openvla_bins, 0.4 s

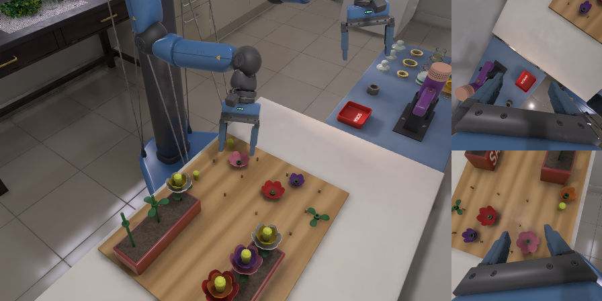R 29 -5 897, -10 97 23, -98 -13 13, 70. L 373 -260 907, 17 85 50, -96 2 29, 94. Base. Camera 711, 0 -71 -71

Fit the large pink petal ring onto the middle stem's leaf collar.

133 130 139 129 126 125 191 128 128 128 128 128 128 255 128 128 128
